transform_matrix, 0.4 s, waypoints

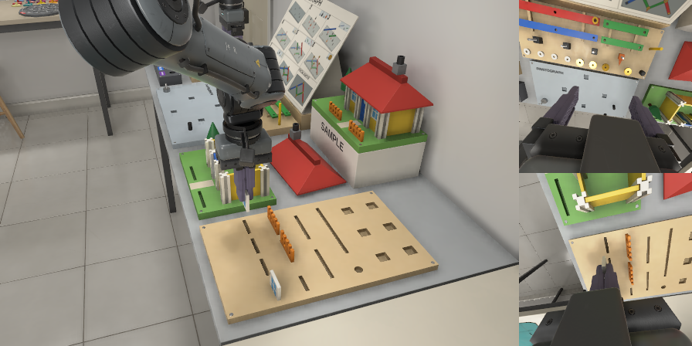R 178 -267 104, 0 0 -100, 100 -1 0, 5. L 300 280 196, 0 0 -100, 0 -100 0, 94. Base. Camera 2 -941 611, 24 80 -55, 95 -30 -1
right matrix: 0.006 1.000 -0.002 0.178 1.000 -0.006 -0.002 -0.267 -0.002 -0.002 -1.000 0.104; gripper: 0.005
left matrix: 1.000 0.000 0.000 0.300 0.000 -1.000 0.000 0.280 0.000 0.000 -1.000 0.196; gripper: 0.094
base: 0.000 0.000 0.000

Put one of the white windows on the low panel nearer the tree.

right matrix: 0.006 1.000 -0.003 0.170 1.000 -0.006 -0.002 -0.118 -0.002 -0.003 -1.000 0.136; gripper: 0.000
